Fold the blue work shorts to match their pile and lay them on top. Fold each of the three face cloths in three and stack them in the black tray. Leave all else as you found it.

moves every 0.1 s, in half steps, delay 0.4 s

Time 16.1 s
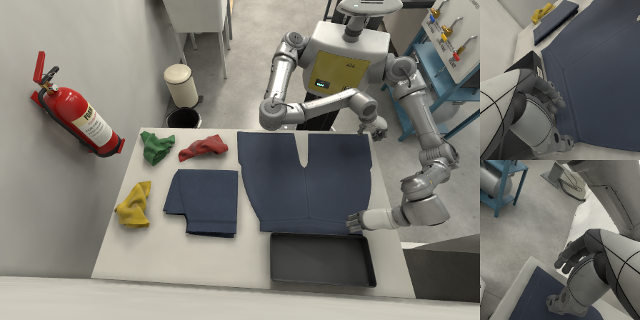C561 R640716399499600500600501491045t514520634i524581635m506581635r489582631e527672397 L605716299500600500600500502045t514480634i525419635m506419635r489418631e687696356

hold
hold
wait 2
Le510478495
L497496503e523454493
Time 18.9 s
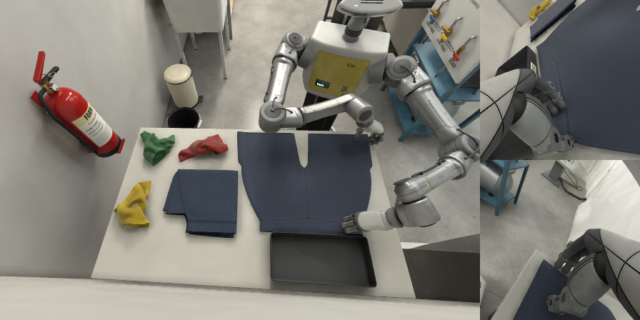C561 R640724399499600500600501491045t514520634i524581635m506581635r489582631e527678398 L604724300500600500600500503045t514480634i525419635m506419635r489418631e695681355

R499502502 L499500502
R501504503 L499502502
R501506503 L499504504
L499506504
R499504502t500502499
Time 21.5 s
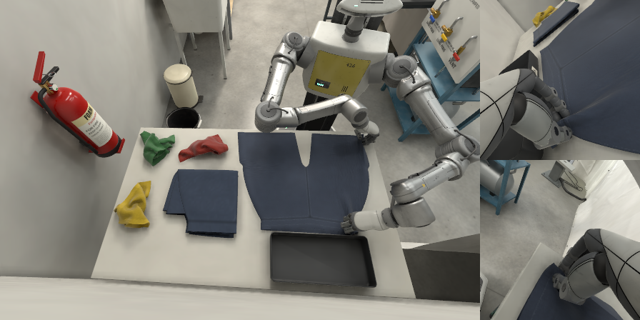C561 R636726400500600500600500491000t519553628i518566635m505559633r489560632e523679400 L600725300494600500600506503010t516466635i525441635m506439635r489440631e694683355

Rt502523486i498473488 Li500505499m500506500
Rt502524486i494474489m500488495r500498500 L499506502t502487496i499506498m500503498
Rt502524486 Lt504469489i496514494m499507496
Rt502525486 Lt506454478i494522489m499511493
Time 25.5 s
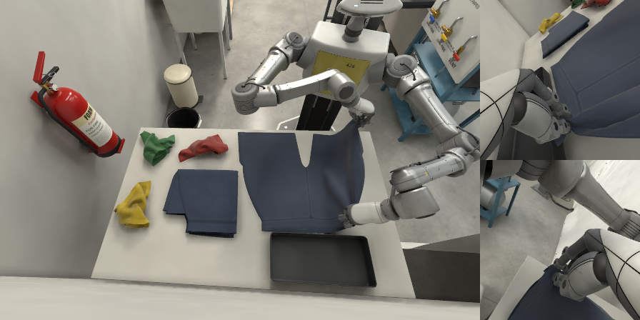C561 R617692401510599499599490488000t520554629i527564636m506560635r489555632e502660409 L590706302497600500600503504000t517460635i527445636m509445636r489449632e687673351

R424470507t503527483e436496568 L455480504499500497500t507453474
R422472509501502496500t503527483e442500570 L454482506t507453474
R420476508501500496500t503527483 L456484507t507453474
R418478505499500496500t503527483 L456486505t507453474
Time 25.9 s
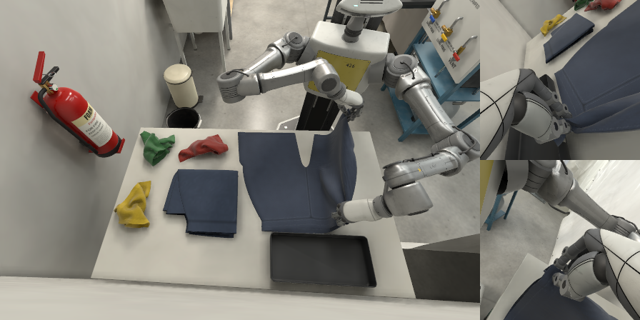C561 R601681402515599498598485487000t520554629i527564636m506560635r489555632e485655423 L581699302499600500600501505000t517460635i527445636m509445636r489449632e677669349

R416482507499502496500t503527483 L455486504499498497500t507453474
R416488507499502496500t503527483 L455490504t507453474
R416492507501502496500t503527483 L452492506t507453474
R417498505501500496500t503527483 L454498506t507453474
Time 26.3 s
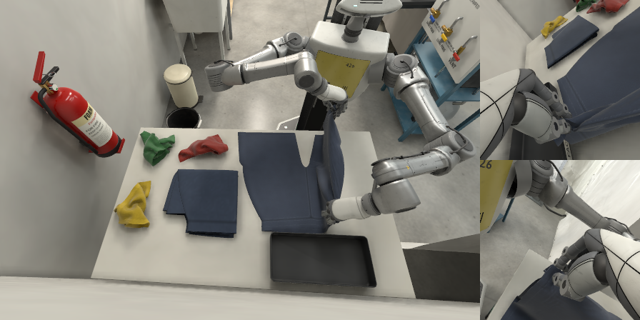C561 R584676403518598497597481487000t520554629i527564636m506560635r489555632e474656438 L572696303499600500600501505000t517460635i527445636m509445636r489449632e669667348

R418504505501500496500t503527483 L455502504501498498500t507453474
R418510505499502496500t503527483 L455504504t507453474
R416514507499502496500t503527483e478516575 L455506504t507453474
R418516507t503527483 L456508505498500499500t507453474
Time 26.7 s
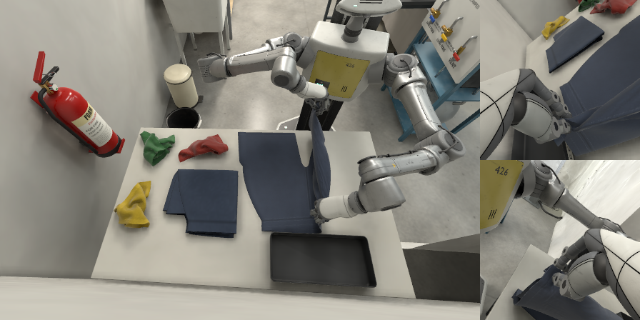C561 R567675404522597497596478486000t520554629i527564636m506560635r489555632e465660455 L562695303501600500600499506000t517460635i527445636m509445636r489449632e659665348

R420520506501500498500t503527483 L458510506t507453474
R423524505499502496500t503527483 L458512506t507453474
R425526505499502496500t503527483 L459514504499498497500t507453474
R427530506499502496500t503528483 L461516504t507453474
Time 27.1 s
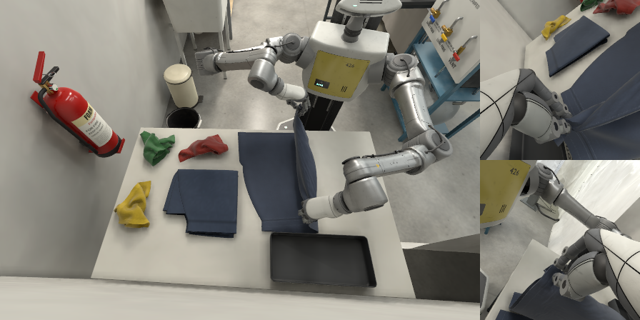C561 R550677405526597496595474485000t520554629i527564636m506560635r489555632e460664471 L552697304502600500600498507000t517460635i527445636m509445636r489449632e649665349

R431536507501500496500t503528483 L463520505t507453474
R433542506501500496500t503528483e499516537 L465526504500500500500t507453474
R436548505499502496500t503528483e501516536 L465530504t507453474
R437554505t503528483i493471487e500520534 L468530502501500498500t507453474e448500519
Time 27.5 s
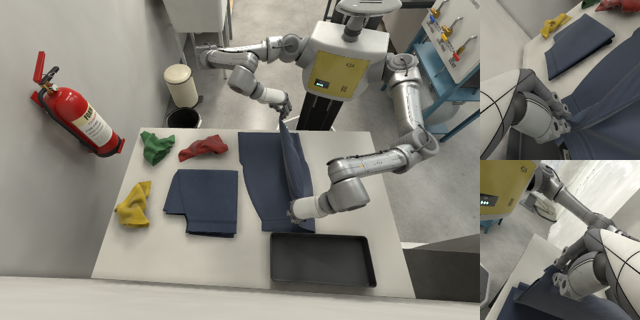C561 R534683406530595495594470484000t520554629i527564636m506560635r489555632e458668484 L543700305504600500600496508000t517460635i527445636m509445636r489449632e639665351

R441558506499502496500t503528483r500498499e502526528 L470532503499498497500t507453474
R450556505499502496500t503528483m500485493 L473530504t507453474
R459558504499502496500t503528482i493471486 L480536504t507453474
R468550502t503529482 L485528501500500500500t507453474
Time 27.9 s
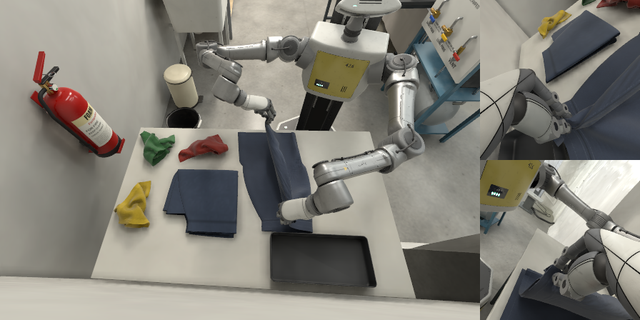C561 R520693407533594494593466484000t520554630i527565637m506560636r489556632e458671492 L536707305505600501600495508000t517460635i527445636m509445636r489449632e631667353

R478540503501500498500t503529482 L489522503t507453474
R488524505500500500500t503529482 L495512503t507453474
R497510503t503529482i494470486 L501504503498500499500t507453474
Rt503529482 Lt507453474
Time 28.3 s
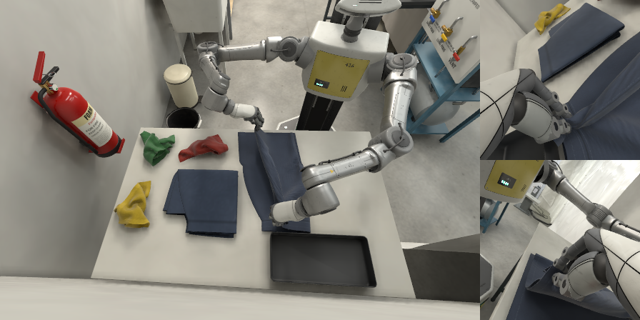C561 R511705407537593493591463483000t519554630i526564637m507560636r489555632e459676497 L531713305506600501599494509000t517460635i527445636m509445636r489449632e624668356

Rt503529482 Lt507453474
Rt503529482 L504498501t507453474
R499500502t503529482 L501500503t507453474
R499506502t503529482 L501502503t507453474
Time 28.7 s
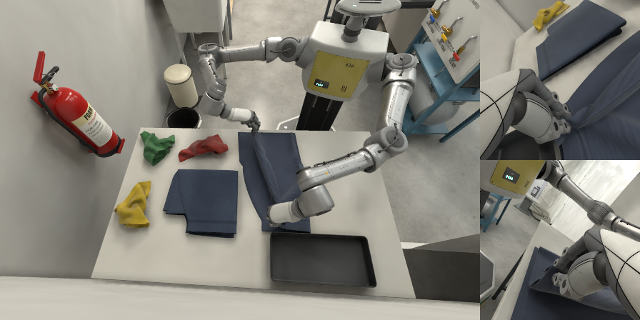C561 R509708407537593493591462483000t519554630i526564637m507560636r489555632e459678497 L529715305506600500599494509000t517460635i527445636m509445636r489449632e623669356

R497512501499500497500t503529482 L501504503t507453474
R495518503t503529482 L499506502t507453474
R493522502499502496500t503529482 L499508502t507453474
R493524502t503529482 L497508503t507453474
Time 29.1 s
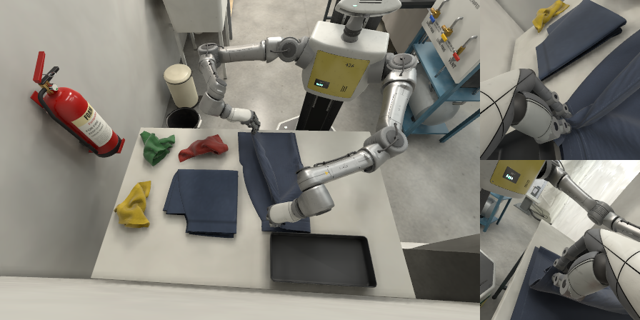C561 R509709407537593493591463483000t519554630i526564637m507560636r489555632e459678497 L529716305506600500599494509000t517460635i527445636m509445636r489449632e622669357

R493522502499502497500t503529482 L497510503500498500500t507453474
R494522504499500497500t503529482e501510503 L497508501t507453474
R495518503t503529482 L501506503t507453474
R496514501501500498500t503529482 L501504503t507453474
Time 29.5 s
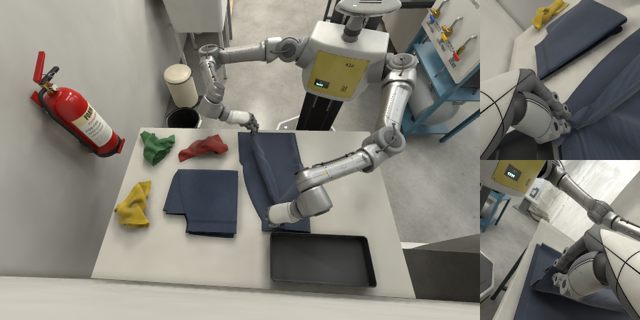C561 R507714407540592493590460482000t519553630i526564637m507560636r489555632e459681498 L528718305506600500599494509000t517460635i527445636m509445636r489449632e621670357

R499508502t503529482 Lt507453474
Rt503529482 Lt507453474
Rt503529482 L503498503t507453474
Rt503529482 Lt507453474
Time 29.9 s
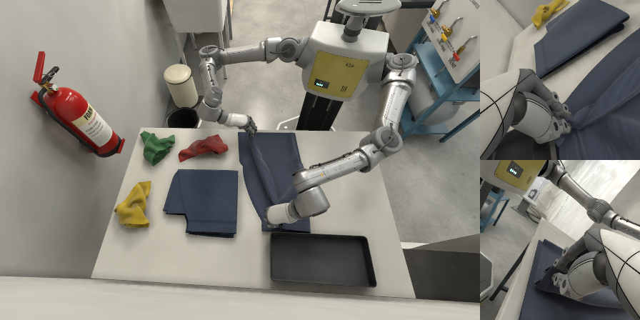C561 R506718408541591492589458483000t519553630i526564637m507560636r489555632e460683499 L527719305506600500599494510000t517460635i527445636m509445636r489449632e620671358

Rt503529482 Lt507453474
Rt502524486i495475488m499489493r500501500 L503498503501500498500t505459479i493522489m497511494r500496500
Rt499503497i497490495m499501497r500510500 Lt501482492i497502498m498499498r500491500
Rt496479503i499507498m499513499r500514500 Lt498506498i499485500m498484500r500481500
Rt495471505i500511499m500516500r500518500 Lt498515500i500481500m498482500r500479500
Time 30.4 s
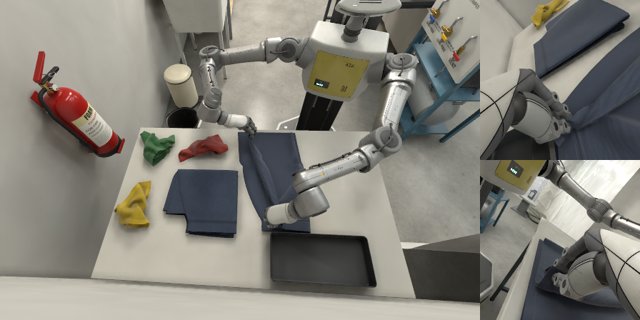C561 R506718408541591492589458482000t519553630i526564637m507560636r489555632e460683499 L527720305506600500599494510000t517460635i527445636m509445636r489449632e620671358

R502498501t495470505i500513500m500514501r500512499 Lt497519501i499481499m498483500
Rt498487501i500507500m500506500 Lt498512501i499490499m499492500r500492500
Rt500498500i500501500m500501500 Lt500503500i500498499m500498500
Rm500499500r500501500
